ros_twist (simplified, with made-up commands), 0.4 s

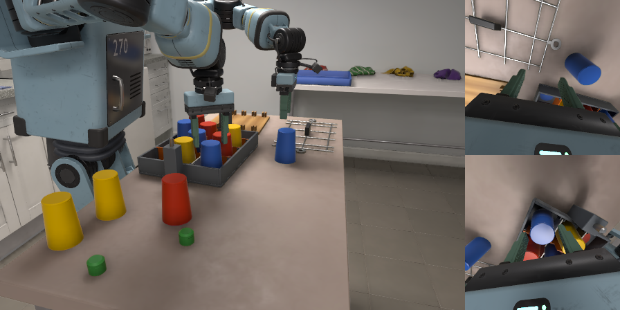R 345 -178 106, 0 0 -100, -91 -42 0, 61. L 538 67 118, 0 0 -100, -17 -98 0, 67. Base. Camera 483 -963 386, -10 92 -37, 99 10 -1

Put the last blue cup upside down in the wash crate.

right_twist: {linear: {x: -0.031, y: -0.149, z: 0.079}, angular: {x: 0.00, y: 0.01, z: 0.13}}
right_gripper: {position: 0.067}
left_twist: {linear: {x: 0.022, y: -0.028, z: -0.004}, angular: {x: 0.00, y: 0.00, z: 0.00}}
left_gripper: {position: 0.067}
cmd_vel: {linear: {x: 0.000, y: 0.000}, angular: {z: 0.000}}
